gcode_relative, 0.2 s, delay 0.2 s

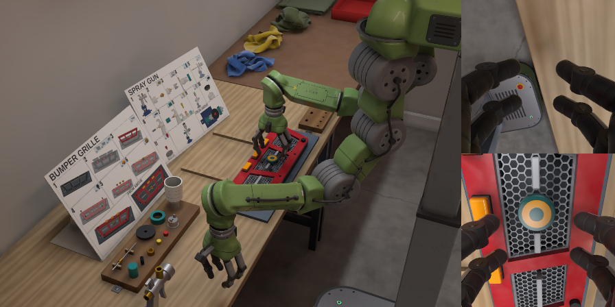R 447 -113 94, 0 1 -100, -100 0 0, 63, tips 18 -40 147, 18 39 147, -18 38 147, -18 -38 147. L 346 481 117, 0 0 -100, 96 -27 0, 29, tips 18 23 146, 18 -23 146, -18 -23 146, -18 23 146. Base. Camera -100 1379 1209, 35 -74 -58, -91 -42 0

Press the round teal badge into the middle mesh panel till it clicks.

T1 G91 G1 X-6.2 Y-39.0 Z10.1 A0.0 B0.0 C0.0 S71.0
T2 G91 G1 X0.0 Y0.0 Z0.0 A0.0 B0.0 C0.0 S29.6
